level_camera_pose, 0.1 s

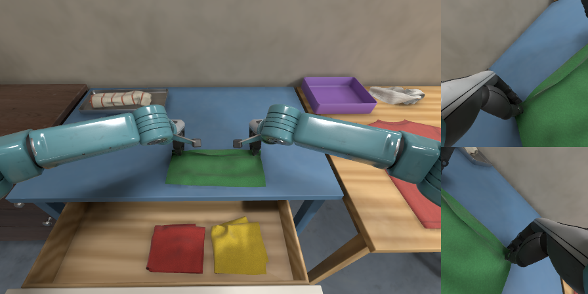R 102 465 425, 0 100 4, -4 -4 100, 0, tips 15 34 125, 20 49 125, 5 49 126. L -122 466 425, 0 100 4, 1 4 -100, 0, tips 13 -35 125, 19 -50 125, 4 -50 125. Base. Head 0 47. Camera 1271, 0 73 68, 100 0 0
R526616356500600504496496600000t500500500i500500500m500500500 L469616356500600504501504400000t500500500i500500500m500500500 B500500500 E500500

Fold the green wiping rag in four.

R526616357500600504496496600001t500501499i501509501m499510500 L469617357t502499499i502492501m500490500
